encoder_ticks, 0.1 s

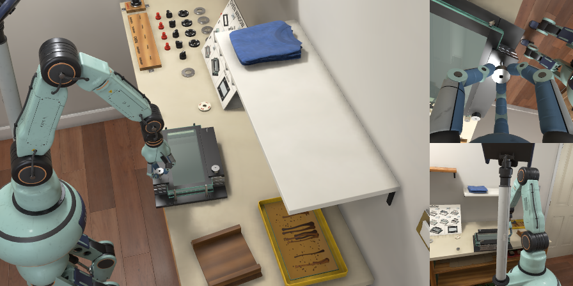R joints -4 14 128 -1 31 -165, 356 23 118, 0 0 -100, -98 18 0, 22, tips 0 -19 146, 16 9 146, -17 9 146. Torso joints 284. Base. Camera 318 -1151 1491, 14 67 -73, 97 -23 -3
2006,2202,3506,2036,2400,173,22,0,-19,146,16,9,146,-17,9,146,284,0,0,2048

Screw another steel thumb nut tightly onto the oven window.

2008,2222,3511,2035,2374,172,7,0,-6,139,0,0,136,1,-1,136,284,0,0,2048
